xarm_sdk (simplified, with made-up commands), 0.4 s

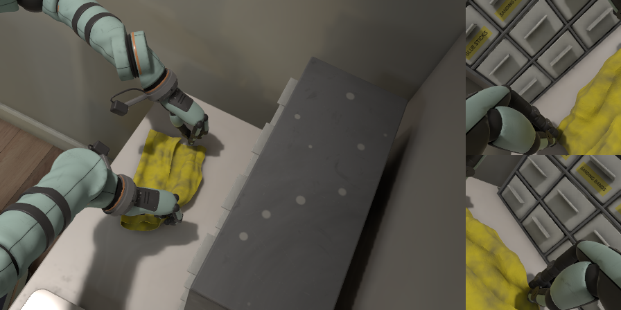R 634 62 38, 20 6 -98, 98 3 20, 0, tips 13 33 105, 18 43 106, 3 41 105. L 654 226 38, 18 -9 -98, -96 22 -19, 0, tips 10 -36 104, 17 -39 104, 3 -39 105. Camera 668 -277 874, 7 50 -86, 98 11 14
right.set_servo_cartesian([633.9, 61.8, 37.8, 168.5, -3.1, 92.4])
right.set_gripper_position(0)
right.move_thumb(12.8, 33.3, 104.5)
right.move_index(17.7, 42.8, 105.7)
right.move_middle(3.1, 41.0, 105.3)
left.set_servo_cartesian([653.8, 226.0, 37.9, -168.9, -2.7, -103.6])
left.set_gripper_position(0)
left.move_thumb(10.3, -36.3, 104.0)
left.move_index(17.2, -38.9, 104.4)
left.move_middle(2.7, -38.9, 105.3)

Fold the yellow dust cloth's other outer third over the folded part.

right.set_servo_cartesian([633.0, 61.2, 39.0, 168.0, -3.0, 92.4])
right.move_thumb(14.2, 50.6, 97.5)
right.move_index(16.2, 29.9, 100.2)
right.move_middle(3.8, 35.2, 102.2)
left.set_servo_cartesian([653.1, 226.3, 37.9, -168.0, -2.7, -103.7])
left.move_thumb(13.2, -39.3, 103.0)
left.move_index(17.0, -39.5, 104.2)
left.move_middle(3.7, -39.9, 104.3)
